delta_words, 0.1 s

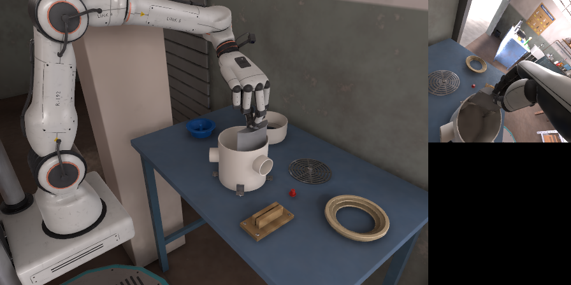R 100 433 820, 5 99 -10, 51 -11 -85, 0, tips 22 56 176, 34 74 178, 9 76 177, -15 61 79, -31 59 72. Base. Camera 664, -1 53 85, 100 2 0

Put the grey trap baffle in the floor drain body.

R down 12 tipleft 1t506531487i495483493m499489495r500500500l501500500 B500500500
